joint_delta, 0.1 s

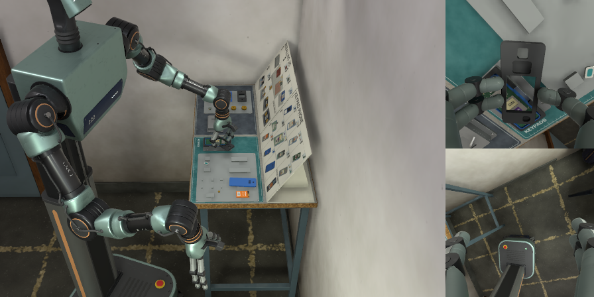R joints 23 11 95 23 -105 95, 566 -248 1113, 21 21 -96, 3 -98 -21, 126, tips 0 -75 146, 12 74 147, -12 74 147. L joints -12 41 74 44 -66 53, 323 522 868, 0 -1 -100, -42 -91 1, 38, tips 0 29 129, 12 -26 131, -12 -26 130. Torso joints 945. Base. Camera 895 -1012 2269, -26 70 -66, 94 34 -1

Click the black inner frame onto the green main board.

R500500500500500500500i500500500m500500500 L480517489521519688496t500498500i500501499m500501499 B500500500
